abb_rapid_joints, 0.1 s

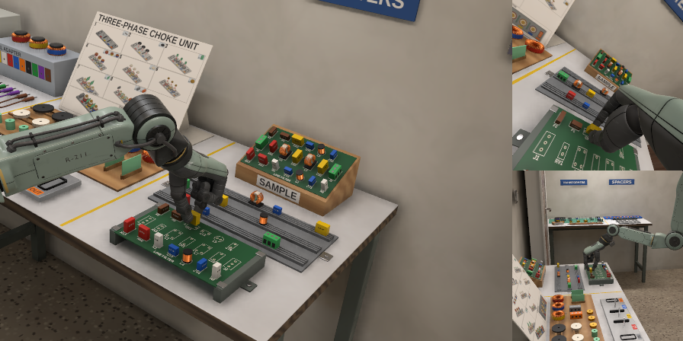R joints -5 -1 102 12 -64 -20, 568 103 63, 5 2 -100, 92 39 5, 0, tips 20 43 148, 22 69 150, 8 54 76, -14 52 67. Torso joints 747. Base. Camera 213 -753 628, 44 78 -45, 89 -43 12
MoveAbsJ [-5.2,-0.8,102.4,12.5,-63.7,-19.6], vmax, fine, tool0;
g_MoveTo 0.0;
Set_thumb [19.7,42.6,148.4];
Set_index [21.6,68.7,150.0];
Set_middle [8.3,53.7,75.9];
Set_ring [-14.2,52.2,67.0];
Set_torso [747.4];
Set_base [0.0,0.0,0.0];

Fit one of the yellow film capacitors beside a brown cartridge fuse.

MoveAbsJ [-5.2,-0.8,102.2,12.5,-63.6,-19.7], vmax, fine, tool0;
g_MoveTo 0.5;
Set_thumb [21.7,60.4,142.5];
Set_index [24.6,51.1,143.2];
Set_middle [8.3,53.7,75.8];
Set_ring [-14.2,52.3,67.1];
Set_base [-0.1,0.0,0.0];
